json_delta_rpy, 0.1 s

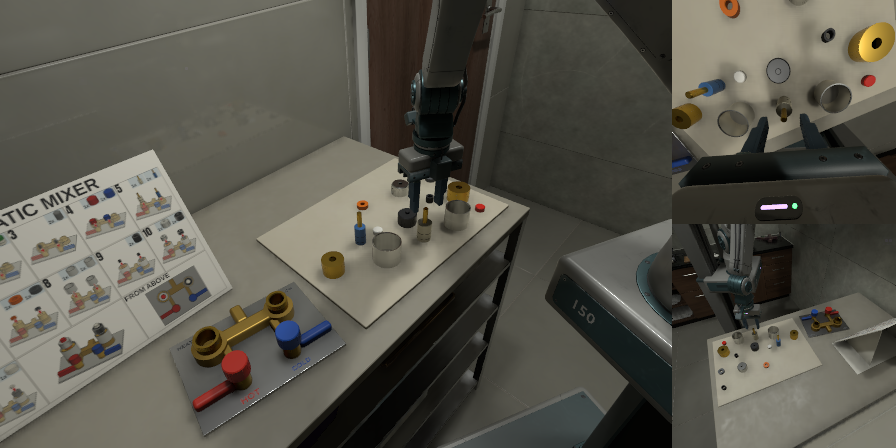R 198 -414 105, 1 0 -100, -100 -3 -1, 45. Base. Camera 542 142 571, -21 -76 -62, -94 32 -8

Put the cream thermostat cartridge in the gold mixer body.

{"arm": {"position": {"x": 0.0, "y": -0.1, "z": -2.6}}}
